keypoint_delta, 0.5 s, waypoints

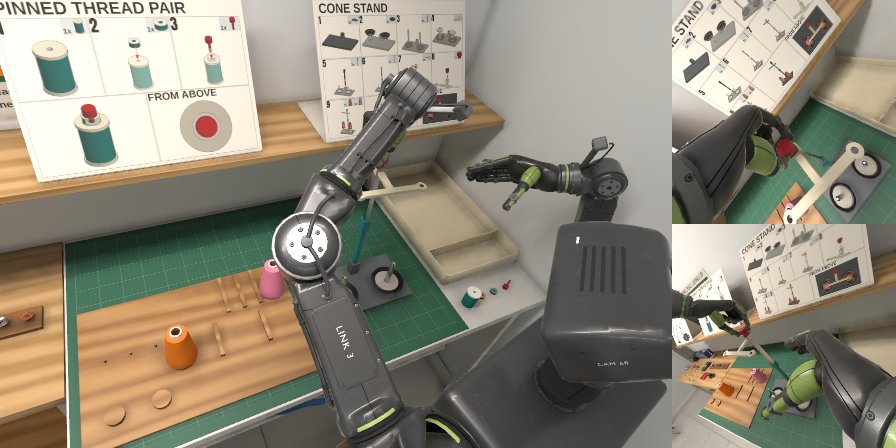R 396 499 657, -83 42 -38, -42 0 91, 96, tips 15 -12 123, 21 106 124, 4 106 125, -13 107 122, -28 104 102. L 166 479 694, 0 100 1, 4 1 -100, 7, tips 3 -31 124, 25 -62 125, 6 -44 69, -10 -42 62, -22 -41 56. Base. Camera 1681, 10 70 71, 99 -14 0

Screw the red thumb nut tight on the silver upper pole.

Rt500500500i500500500m500500500r500500500l500500500 L500500500500501495500501504t494501501i508501500m500500500r500500500l500500500 B500500500
